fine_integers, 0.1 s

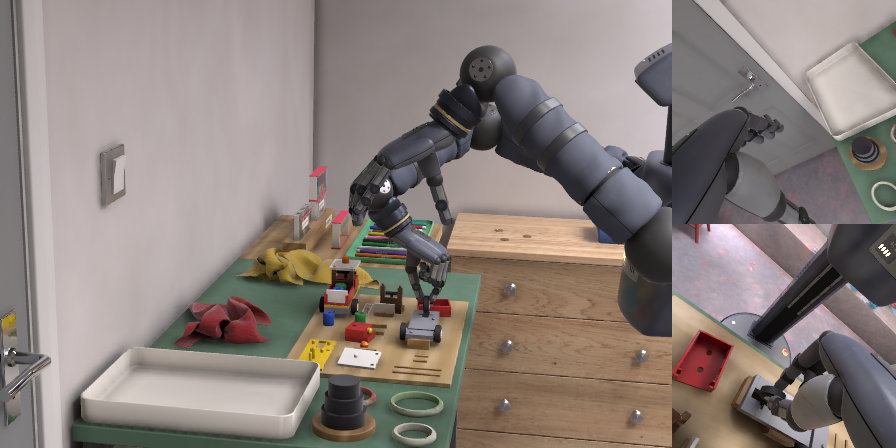R 466 -142 924, 0 0 -100, -99 12 0, 0, tips 15 35 124, 16 57 126, 7 44 65, -10 41 59, -21 41 53. L 521 391 1200, 0 0 -100, -100 0 0, 96, tips 15 12 123, 21 -106 124, 4 -106 125, -13 -107 122, -28 -104 102. Camera 533 1865 1550, 5 -97 -24, -100 -6 2
46578,-14218,92363,-20839,23458,31,34,1529,3489,12446,1592,5671,12567,659,4374,6548,-953,4130,5852,-2122,4136,5276,52061,39064,119998,22205,-22209,-2,9600,1506,1199,12309,2108,-10566,12423,400,-10620,12530,-1252,-10689,12155,-2812,-10438,10221

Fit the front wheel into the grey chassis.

46580,-14206,92259,-20840,23469,14,0,1609,4187,12264,1708,5058,12338,649,4362,6613,-960,4144,5842,-2095,4063,5323,52032,39033,120015,22203,-22219,-4,9600,1506,1199,12309,2108,-10566,12423,400,-10620,12530,-1252,-10689,12155,-2812,-10438,10221
